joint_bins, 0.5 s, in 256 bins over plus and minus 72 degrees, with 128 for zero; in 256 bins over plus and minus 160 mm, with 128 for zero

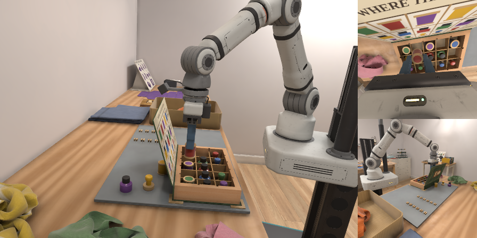R joints -53 34 89 0 57 44, 412 469 144, 1 0 -100, 16 -99 0, 30. Torso joints 452. Camera 286 1101 402, 24 -93 -29, -96 -27 7

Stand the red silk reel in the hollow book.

128 132 131 128 122 122 0 128
